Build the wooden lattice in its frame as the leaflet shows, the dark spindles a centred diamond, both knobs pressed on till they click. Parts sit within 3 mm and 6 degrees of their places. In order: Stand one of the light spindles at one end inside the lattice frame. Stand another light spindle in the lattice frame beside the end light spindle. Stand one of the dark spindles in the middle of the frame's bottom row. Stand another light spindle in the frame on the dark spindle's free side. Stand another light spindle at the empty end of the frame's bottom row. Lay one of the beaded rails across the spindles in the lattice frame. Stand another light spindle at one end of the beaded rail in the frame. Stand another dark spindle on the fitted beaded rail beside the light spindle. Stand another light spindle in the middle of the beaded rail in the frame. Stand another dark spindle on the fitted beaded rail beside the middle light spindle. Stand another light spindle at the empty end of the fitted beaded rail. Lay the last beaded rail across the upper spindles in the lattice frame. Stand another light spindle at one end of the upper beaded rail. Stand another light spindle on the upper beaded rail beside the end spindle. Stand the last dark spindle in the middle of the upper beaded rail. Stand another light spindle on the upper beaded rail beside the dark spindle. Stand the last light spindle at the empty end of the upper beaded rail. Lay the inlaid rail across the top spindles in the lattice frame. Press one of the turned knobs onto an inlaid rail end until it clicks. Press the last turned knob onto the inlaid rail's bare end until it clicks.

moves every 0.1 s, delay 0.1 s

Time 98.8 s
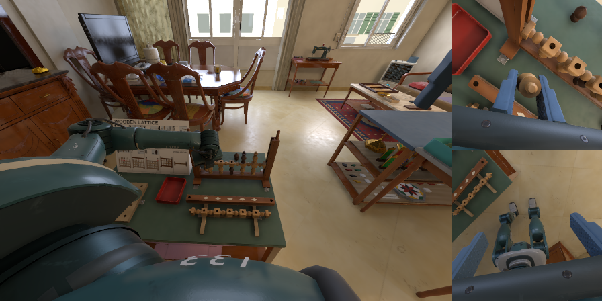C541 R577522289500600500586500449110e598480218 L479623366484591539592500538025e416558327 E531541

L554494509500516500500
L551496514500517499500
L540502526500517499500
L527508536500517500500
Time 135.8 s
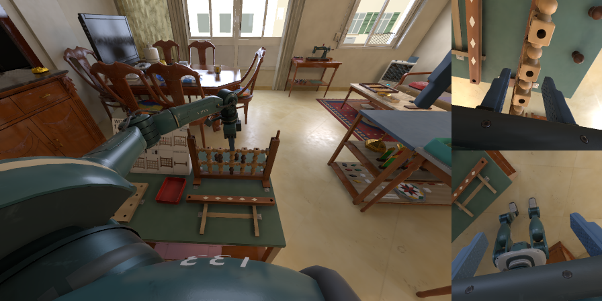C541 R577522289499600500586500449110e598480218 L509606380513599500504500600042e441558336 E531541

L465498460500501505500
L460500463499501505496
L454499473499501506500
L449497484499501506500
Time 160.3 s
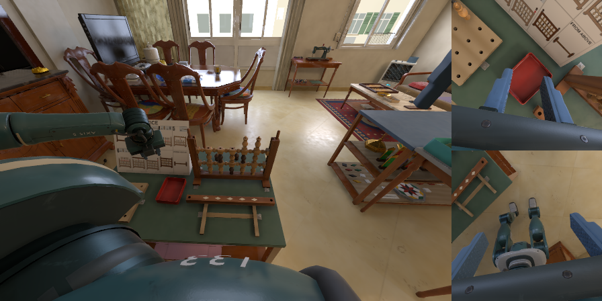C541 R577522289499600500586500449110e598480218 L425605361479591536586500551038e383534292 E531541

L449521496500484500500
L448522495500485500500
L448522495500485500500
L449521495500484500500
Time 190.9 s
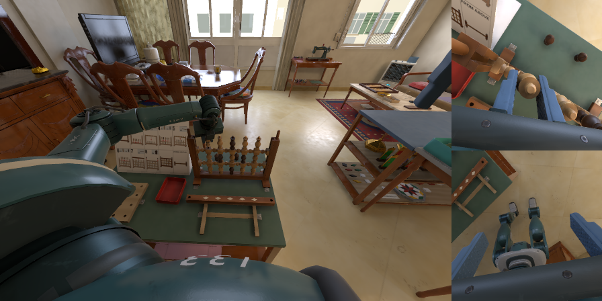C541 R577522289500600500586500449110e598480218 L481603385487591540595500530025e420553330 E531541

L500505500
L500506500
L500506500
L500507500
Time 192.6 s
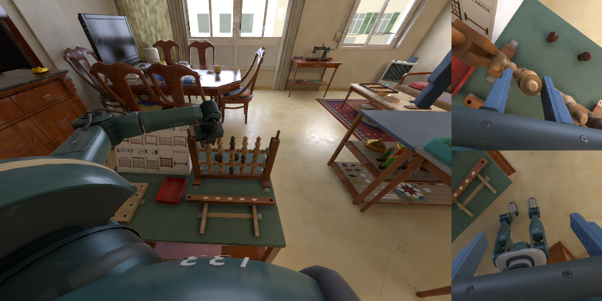C541 R577522289500600500586500449110e598480218 L481607384487592538594499535038e420554330 E531541

L506489479494483496500
L507489478493483496500
L507491478493483496500
L509495478493483495510
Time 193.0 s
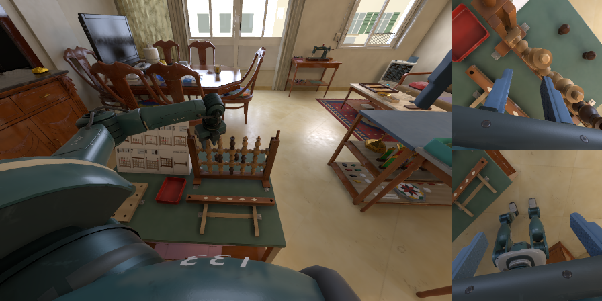C541 R577522289500600500586500449110e598480218 L484602375484595526583499556038e422554331 E531541

L511506478494483494500
L513516479495482494500
L514526479495482494500
L516531479496483493500
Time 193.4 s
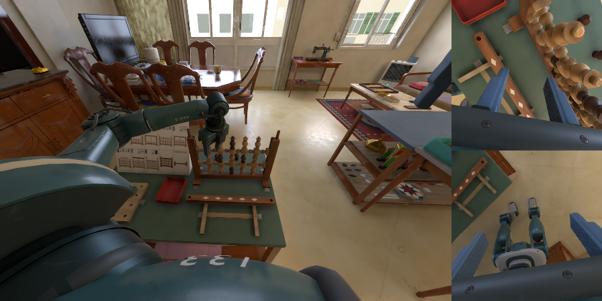C541 R577522289500600500586500449110e598480218 L487603367487598515569498573048e424556332 E531541

L517534479497483492500
L517533480497483492500
L517533480496483492500
L518534480496483492500
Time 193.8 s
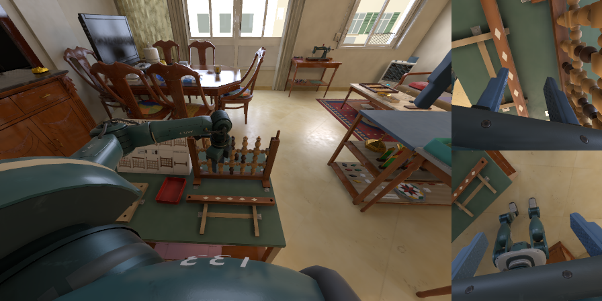C541 R577522289500600500586500449110e598480218 L495618357496600505544497590048e425563330 E531541

L517535480497483492500
L516537482497483493500
L513543485497484493500
L509547489498486493500
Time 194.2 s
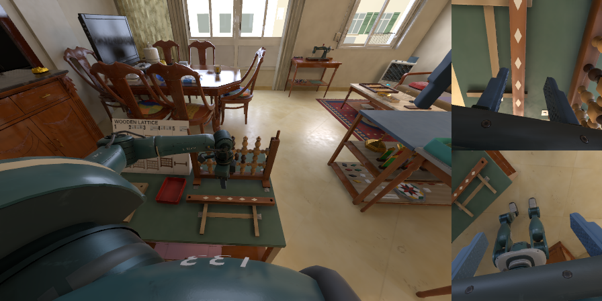C541 R577522289500600500586500449110e598480218 L502631349505600501523498597048e426570328 E531541

L505539494499491495500
L502527498500495497500
L500514500
hold
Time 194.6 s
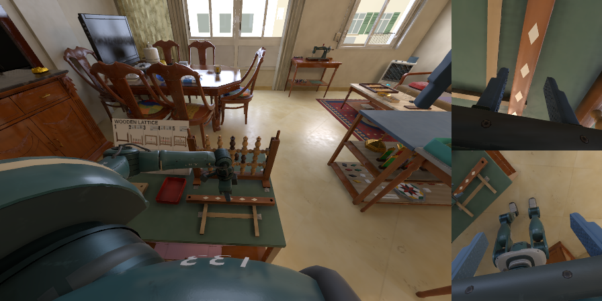C541 R577522289500600500586500449110e598480218 L505650345514599499504500600048e427578324 E531541

hold
hold
L501506500
L503513499
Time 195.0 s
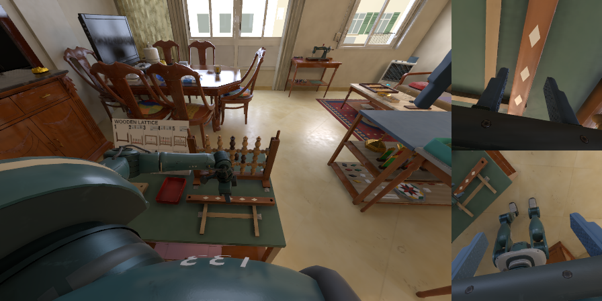C541 R577522289500600500586500449110e598480218 L505651345514599500504500600048e427578324 E531541

L504520498
L505523498500499500500
L504521499
L502516500
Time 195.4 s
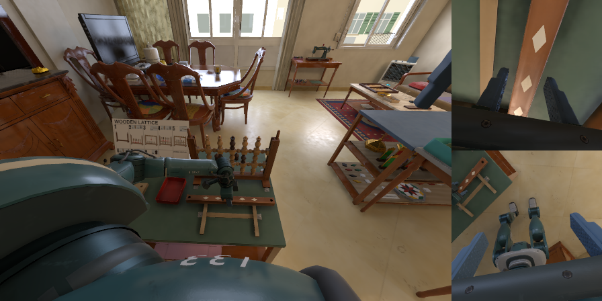C541 R577522289500600500586500449110e598480218 L507660345514599499503500600048e430582323 E531541

L501509500
hold
hold
L500499500500500500462
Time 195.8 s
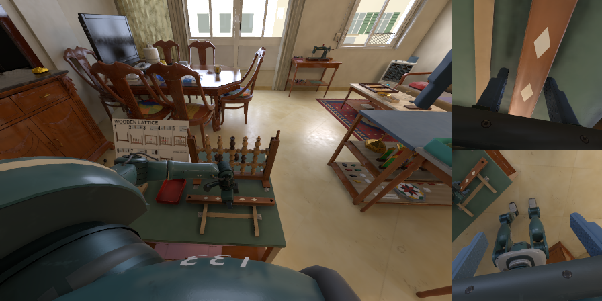C541 R577522289500600500586500449110e598480218 L508663345514599500503500600048e432584323 E531541

hold
hold
hold
hold
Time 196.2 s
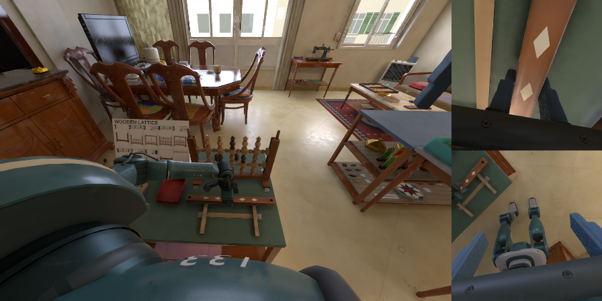C541 R577522289500600500586500449110e598480218 L508663345514599500503500600030e432583323 E531541

hold
L500499500
L500491500
L500481500
L501466501
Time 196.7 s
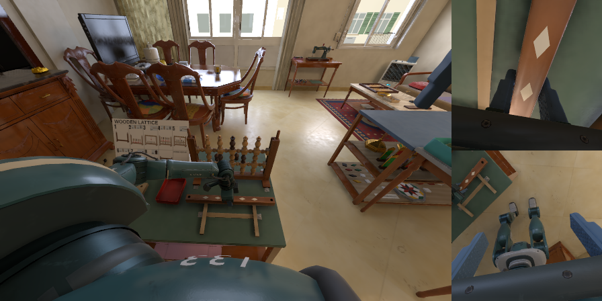C541 R577522289500600500586500449110e598480218 L508660345514599500503500600030e431583323 E531541

L501454502
L501447504
L501447505
L501447508
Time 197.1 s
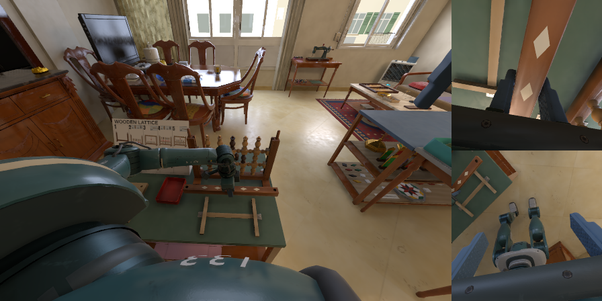C541 R577522289500600500586500449110e598480218 L508641346514599500503500600030e428576325 E531541

L501448510
L501448512
L501448514
L502449516
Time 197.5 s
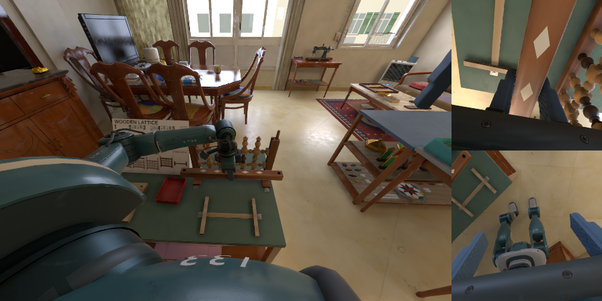C541 R577522289500600500586500449110e598480218 L508619350514599500504500600030e427568329 E531541

L502449517
L502449517
L502450517
L502451519
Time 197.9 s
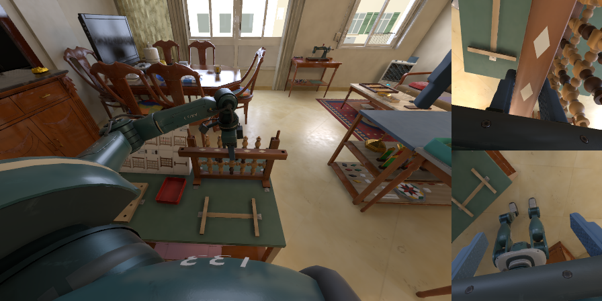C541 R577522289500600500586500449110e598480218 L508600357514599499504500600030e431561333 E531541

L502454524
L503464532
L502477539
L502492541
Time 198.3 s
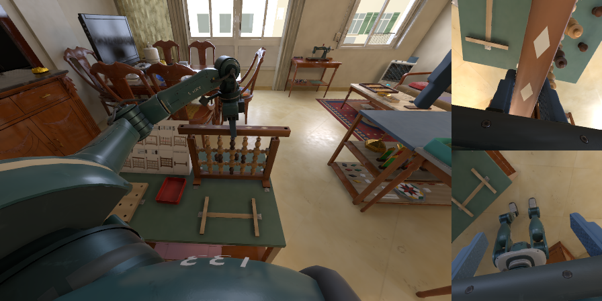C541 R577522289500600500586500449110e598480218 L510580369514599499504501600030e438552337 E531541

L502503538
L501511524
L500515510
L500511503
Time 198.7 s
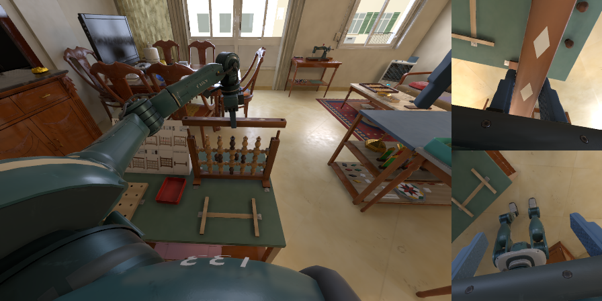C541 R577522289500600500586500449110e598480217 L510581382514599499504500600030e445549338 E531541

L499504501500501500500
L500500500
hold
hold
L500502499
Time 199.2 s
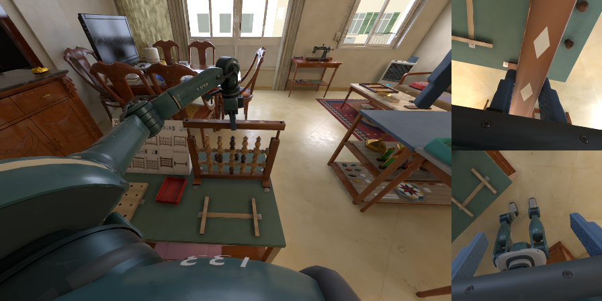C541 R577522289500600500586500449110e598480218 L510583382514599499505500600030e445551338 E531541

L500504499500499500500
L500505499
L500505499
L500505499
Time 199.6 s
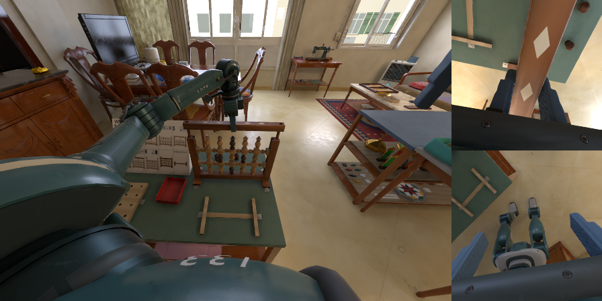C541 R577522289500600500586500449110e598480218 L510585382514599499504500600030e445551338 E531541

L500505500
L500505500
L500505500
L500505499
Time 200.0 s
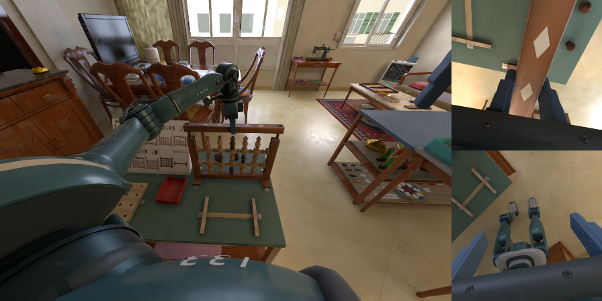C541 R577522289500600500586500449110e598480218 L510588382514599499504500600030e444553338 E531541

L501505499
L500505500
L500506500
L500506499
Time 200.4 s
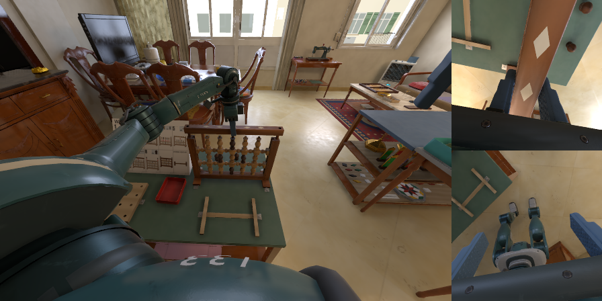C541 R577522289500600500586500449110e598480218 L510590382514599499504500600030e444554337 E531541

L500505499
L500503500
hold
hold
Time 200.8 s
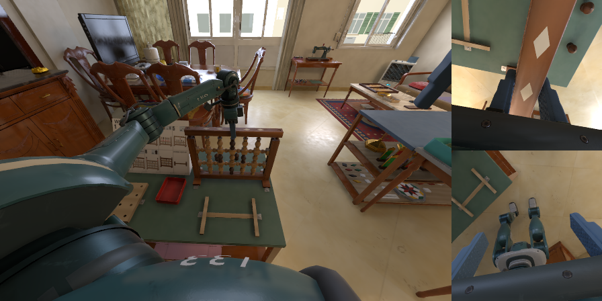C541 R577522289500600500586500449110e598480218 L510592382514599499504500600030e444555337 E531541

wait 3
L500500499
L500502499
L500504500
L500506500
L500506500
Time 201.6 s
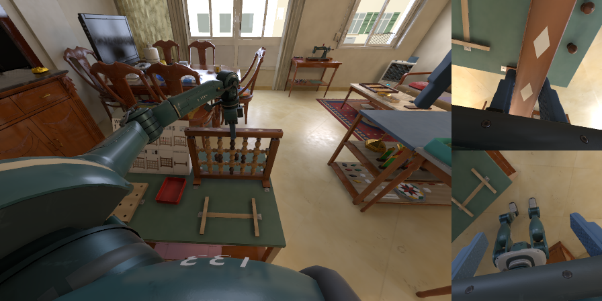C541 R577522289500600500586500449110e598480218 L510593382514599499503500600030e444555337 E531541

L500505499
L500505499
L500505500
L500503500
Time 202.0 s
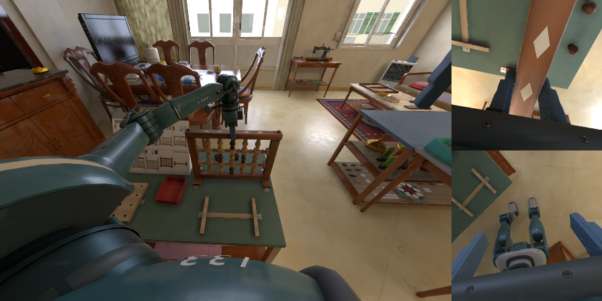C541 R577522289500600500586500449110e598480218 L510596382514599499503500600030e444556337 E531541

hold
hold
L500502500500500500514
hold
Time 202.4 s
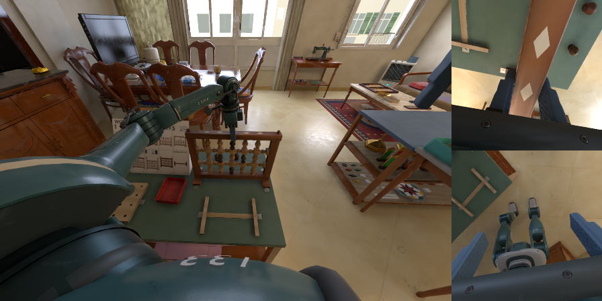C541 R577522289500600500586500449110e598480218 L510597382514599500504500600030e444556337 E531541

hold
hold
L500498500
L500492500
